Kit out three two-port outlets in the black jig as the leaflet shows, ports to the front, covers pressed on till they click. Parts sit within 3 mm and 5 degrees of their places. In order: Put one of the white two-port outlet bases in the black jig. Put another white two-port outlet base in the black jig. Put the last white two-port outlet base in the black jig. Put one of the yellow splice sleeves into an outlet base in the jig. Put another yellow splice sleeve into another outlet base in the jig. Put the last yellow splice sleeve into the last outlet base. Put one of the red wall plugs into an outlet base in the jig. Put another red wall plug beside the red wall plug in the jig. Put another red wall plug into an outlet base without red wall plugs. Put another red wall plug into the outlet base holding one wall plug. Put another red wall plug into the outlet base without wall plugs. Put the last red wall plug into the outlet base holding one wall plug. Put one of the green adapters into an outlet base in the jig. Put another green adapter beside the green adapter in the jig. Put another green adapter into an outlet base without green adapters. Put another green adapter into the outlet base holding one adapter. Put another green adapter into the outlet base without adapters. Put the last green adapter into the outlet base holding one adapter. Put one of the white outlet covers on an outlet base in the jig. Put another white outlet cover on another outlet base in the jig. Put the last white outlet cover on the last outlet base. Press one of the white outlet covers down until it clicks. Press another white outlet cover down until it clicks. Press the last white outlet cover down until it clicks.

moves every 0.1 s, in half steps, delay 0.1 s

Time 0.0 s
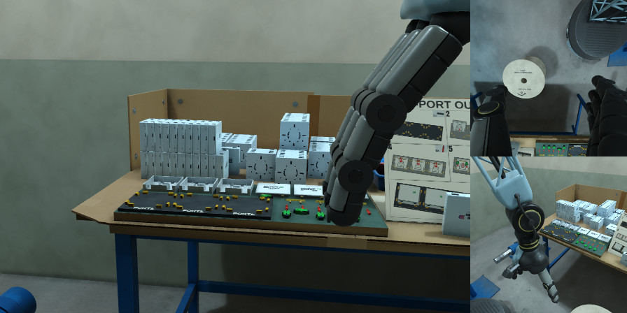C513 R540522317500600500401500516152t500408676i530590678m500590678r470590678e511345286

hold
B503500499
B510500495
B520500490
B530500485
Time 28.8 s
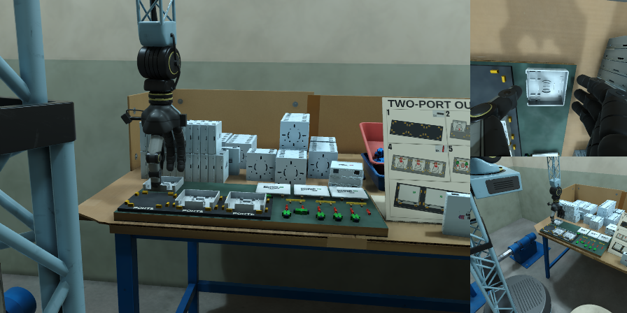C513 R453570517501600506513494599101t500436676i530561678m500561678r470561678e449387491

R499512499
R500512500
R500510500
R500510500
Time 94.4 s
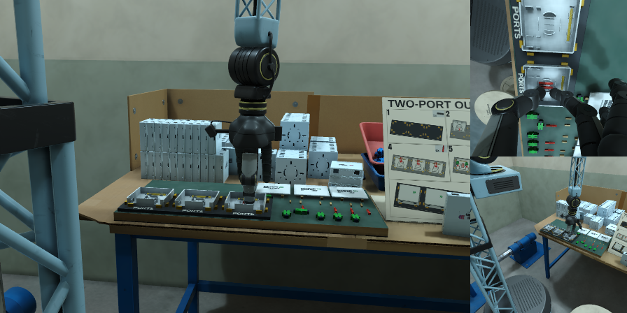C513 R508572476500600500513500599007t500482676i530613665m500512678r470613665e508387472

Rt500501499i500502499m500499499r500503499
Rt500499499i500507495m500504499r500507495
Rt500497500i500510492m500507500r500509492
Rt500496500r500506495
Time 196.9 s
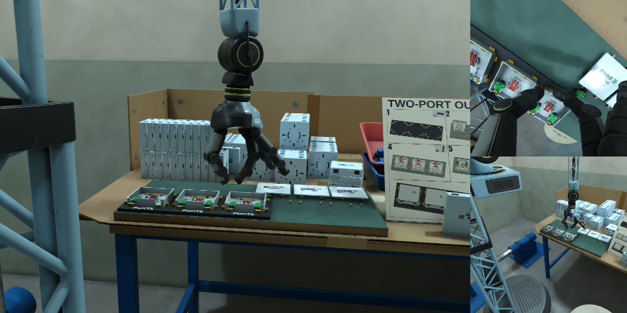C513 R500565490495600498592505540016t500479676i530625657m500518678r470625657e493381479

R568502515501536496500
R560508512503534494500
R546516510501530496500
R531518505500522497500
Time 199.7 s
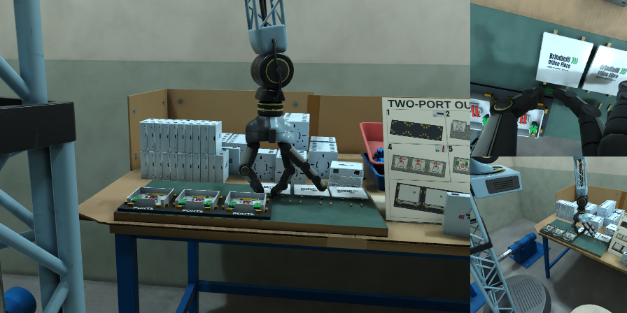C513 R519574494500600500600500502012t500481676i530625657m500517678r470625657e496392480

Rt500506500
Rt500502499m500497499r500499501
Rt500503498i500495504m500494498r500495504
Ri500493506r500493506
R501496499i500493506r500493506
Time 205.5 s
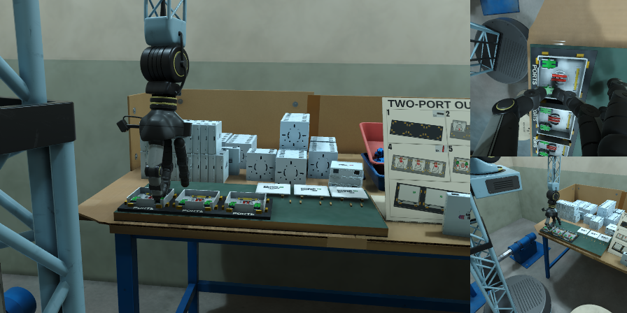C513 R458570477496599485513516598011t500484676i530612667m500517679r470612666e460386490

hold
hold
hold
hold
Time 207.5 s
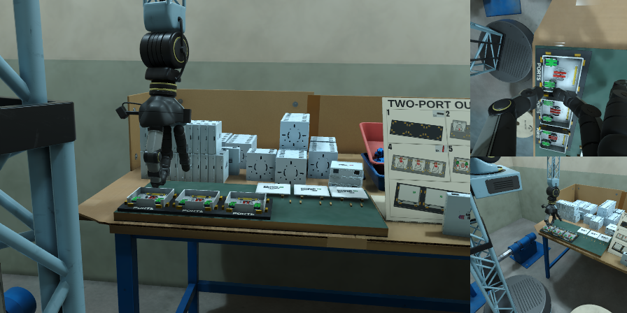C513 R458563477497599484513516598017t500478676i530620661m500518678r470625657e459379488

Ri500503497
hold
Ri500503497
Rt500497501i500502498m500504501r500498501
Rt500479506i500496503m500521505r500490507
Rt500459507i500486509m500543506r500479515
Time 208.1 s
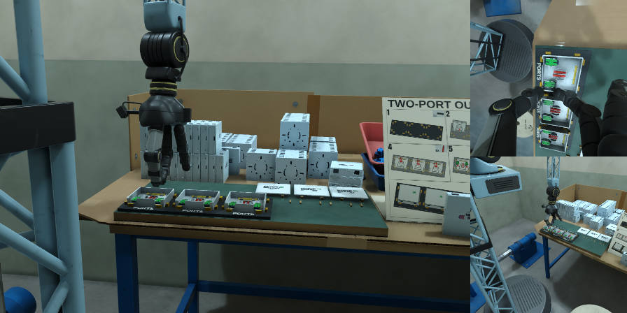C513 R458562477497599484513516598017t500479676i530618663m500519678r470624657e459378488

Rt500440502i500478512m500562500r500472518
Rt500445496i500484509m500549496r500475515
Rt500463493m500534493
Rt500480493i500494501r500492503
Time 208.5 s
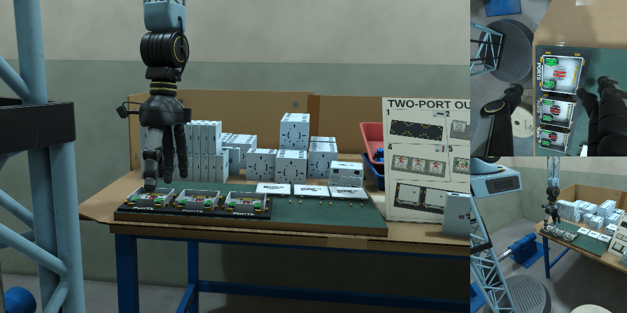C513 R458563477497599484513516598125t500428682i530596676m500576683r470598675e459378488

Rt500491496i500495501
Rt500495498
R507498501t500500499i500496500m500497500r500497500
R517498505503500500500t500505500i500493500m500493500r500493500
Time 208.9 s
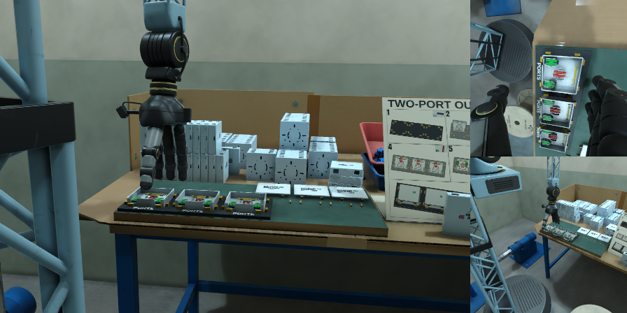C513 R458562477497599484513516598152t500409676i530590678m500590678r470590678e459378488

R534500510t500509500i500490500m500490500r500491500
R557500518504500498500t500511500i500490500m500490500r500490500
R576500525504500498500t500510500i500490500m500490500r500490500
R589500529504500498500t500508500i500490500m500489500r500489500
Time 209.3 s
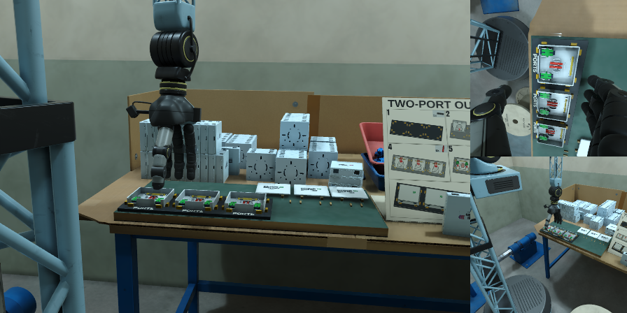C513 R465562480497599486513514598140t500417676i530580678m500580679r470580678e464378487

R597500531506500500500t500506500i500489500m500490500r500489500
R599498532506500500500t500506500i500489500m500490500r500489500
R599498532504500498500t500506499i500490500m500490500r500490500
R597498531504500498500t500507499i500495500m500497500r500496500
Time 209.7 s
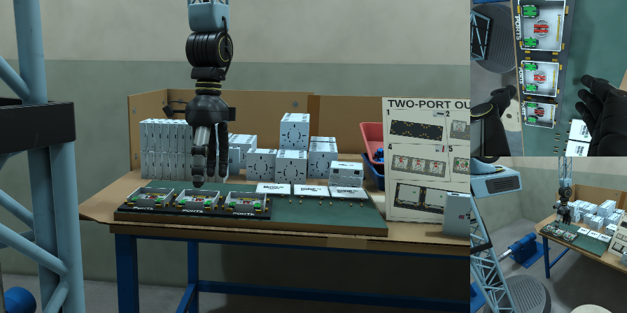C513 R485562486498599490513511599119t500425677i530567678m500568679r470567678e479378483

R597500531504500498500t500508499i500496500m500496500r500496500
R597500531506500500500t500504500i500499500m500501500r500501500
R597500531507500498500t500499500i500497500m500498500r500498500
R597500531506500497500t500499500i500499500m500500499r500499500
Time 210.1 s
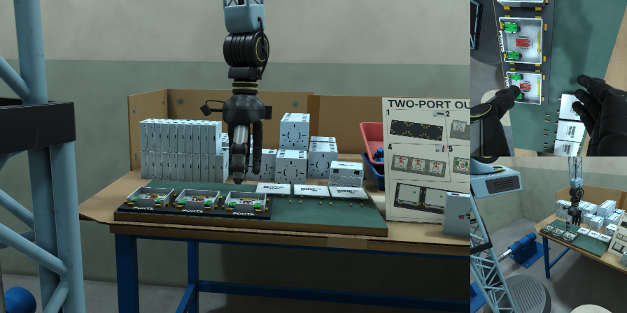C513 R506562493498600492512508599106t500433676i530561678m500562679r470562678e493380479

R597500531504500498500t500503500m500498500
R596504533504500498500i500499500m500501500
R597512531507500498500t500505500m500499500r500499500
R593522530507500498500i500501500
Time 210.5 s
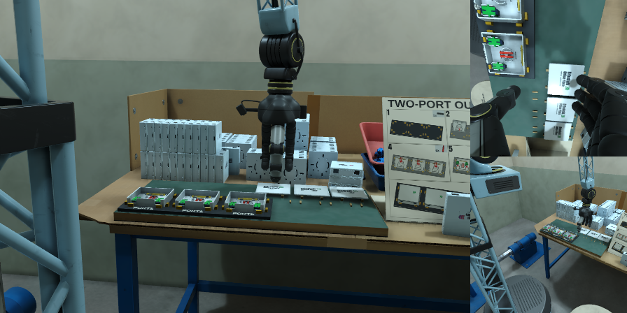C513 R528563500499600496512505599105t500434676i530560678m500562678r470561678e504384474

R584528527t500503500i500499500
R566530521504500498500t500501500i500501500
R541526514t500502500i500499500m500499500
R520518508t500501500i500501500
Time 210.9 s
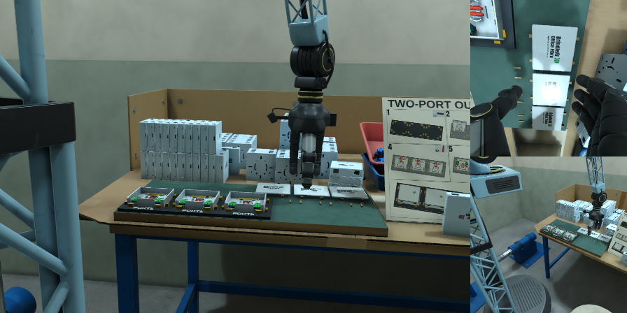C513 R545568505499600499512502599101t500437676i530560678m500561678r470561678e515394469

R506510503
R500504500501500499500
hold
hold
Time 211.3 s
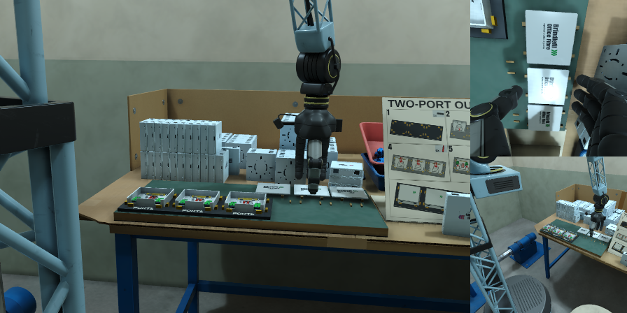C513 R548571506500600500512500599100t500437676i530561678m500560678r470561678e516397469

R499502499
R499506499
R499510499500502500500
R499510499
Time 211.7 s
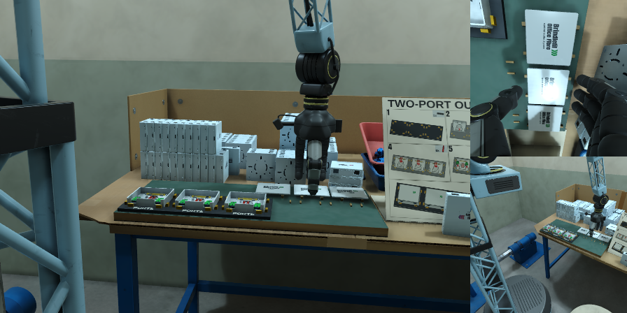C513 R548572506500600500512500599100t500437676i530561678m500560678r470561678e516397469

R499510499
R500512500
R500512500
R500512500
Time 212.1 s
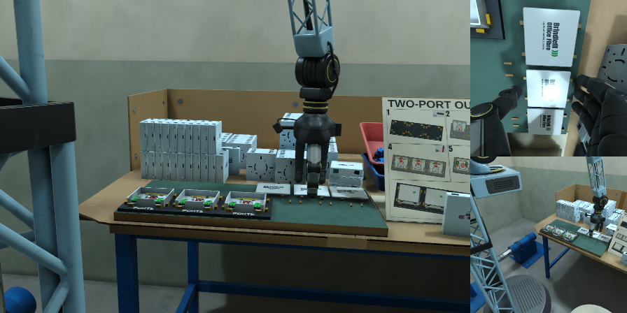C513 R548574506500600500513500599100t500437676i530561678m500560678r470561678e516399469

R500508500
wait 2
Rt500501500i500498500m500498500r500499500
Rt500505500i500495500m500495500r500496500
hold
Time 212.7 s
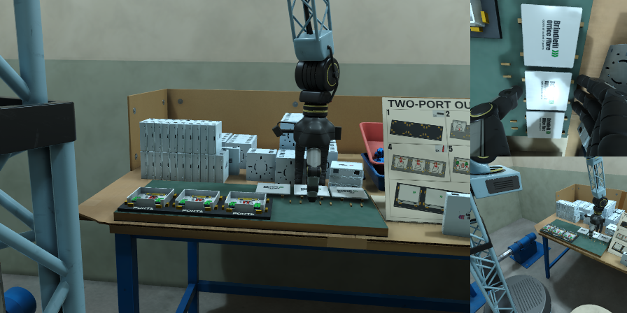C513 R548576506500600500513500599099t500437676i530561678m500560678r470561678e516401469

Ri500495500m500495500r500496500
Ri500495500m500495500r500496500
Rt500502500i500495500m500499500r500496500
Rt500502500i500500499r500496500
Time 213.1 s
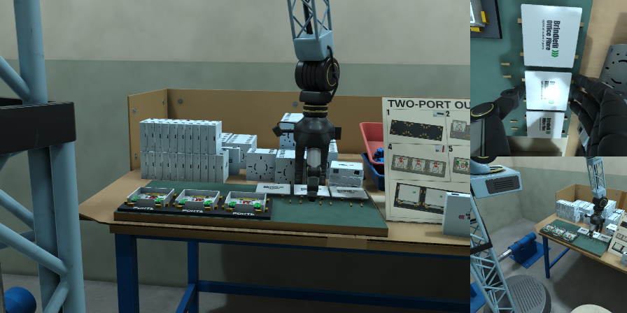C513 R548576506500600500513500599091t500441676i530556678m500556678r470556678e516401469

Rt500503500i500501500m500501500r500500499
Rt500504500
Rt500504500
Rt500505500r500499500
Rt500505500
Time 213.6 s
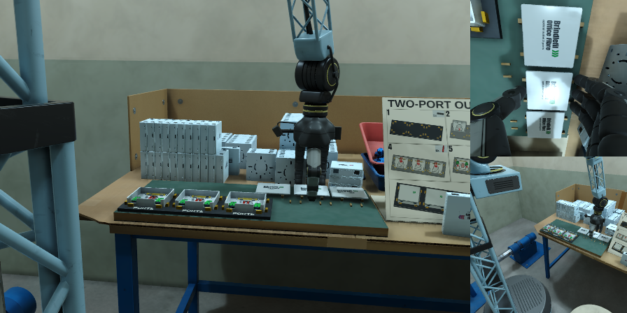C513 R548576506500600500513500599088t500445676i530556678m500556678r470556677e516401469

hold
Rt500505500
Rt500505500
hold
Rt500500499
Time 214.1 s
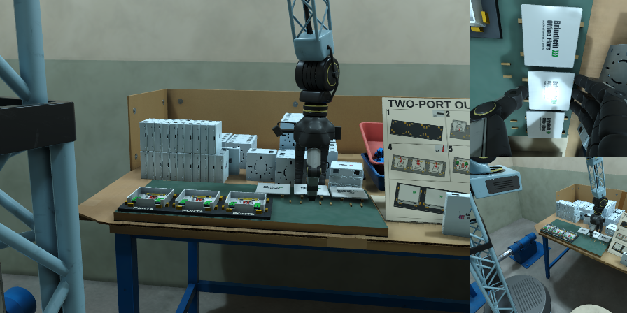C513 R548576506500600500513500599084t500449676i530556678m500556678r470556678e516401470

Rt500502500i500498500m500498500r500497501
Rt500504500i500497500m500497500r500496501
R500496500t500505500r500497500
R499488499i500497500r500497500
R494478495t500505500m500497500r500496500
R486468489i500497500
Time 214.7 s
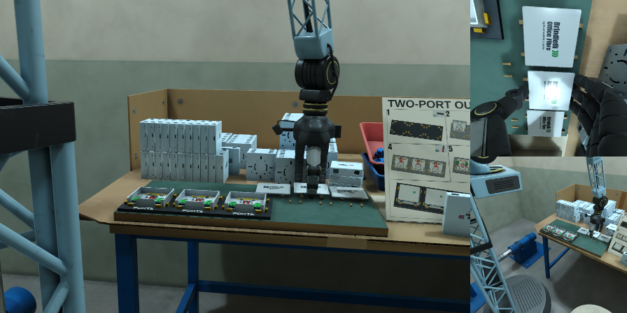C513 R548574506500600500513500599083t500450676i530555678m500556678r470555678e516400469

R467466474m500497500
R448468462
R429480447
R418490439
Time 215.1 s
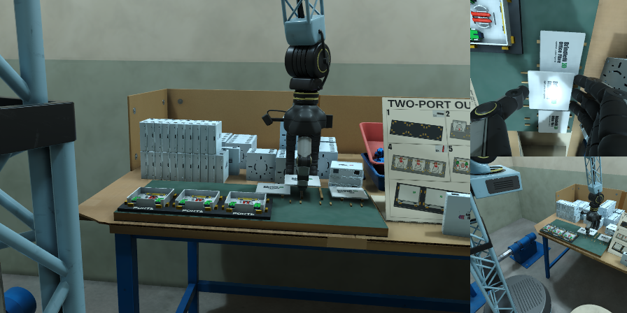C513 R539567500501600500513500599082t500450676i530555678m500555678r470555678e514390469

R413496435
R412498433
R413500435
R417502436
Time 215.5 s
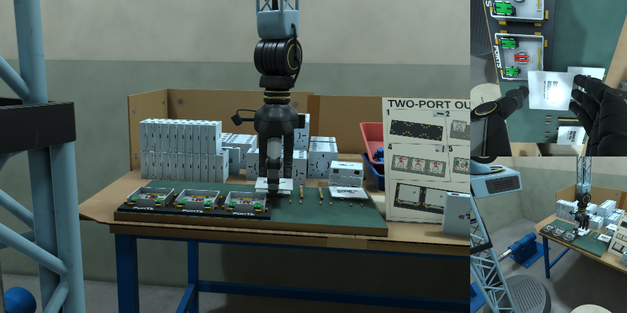C513 R520566486501600500513499599082t500450676i530555678m500555678r470555678e510383470

R432502447
R448502462
R470504477
R487508490
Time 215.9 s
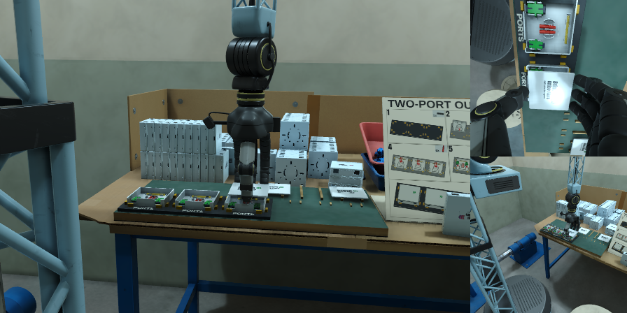C513 R507567475501600500513500599082t500450676i530555678m500555678r470555678e506382472

R497506497
hold
hold
hold
R500504497
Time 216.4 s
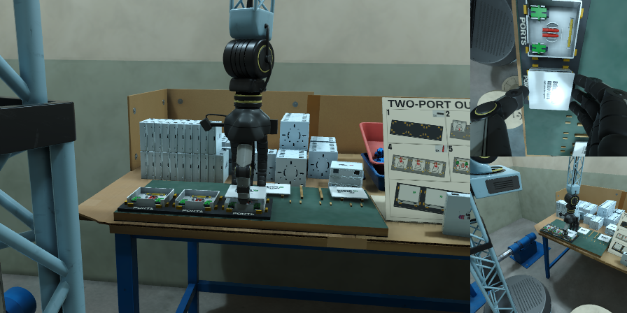C513 R506568475500600500513500599082t500450676i530555678m500555678r470555678e505383473

R498510496497500500500
R498512496
R499512499
R500508500
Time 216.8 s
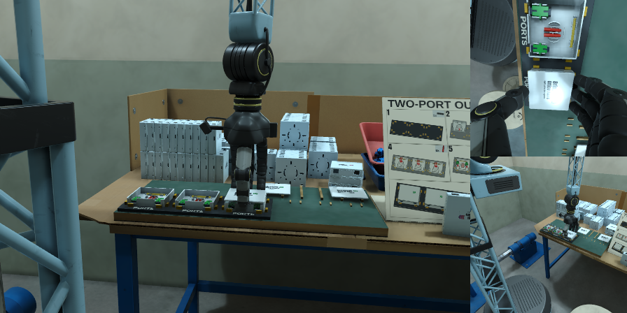C513 R506570474500600499513501599082t500450676i530555678m500555678r470555678e505384474

R501504501
R500500500
hold
hold
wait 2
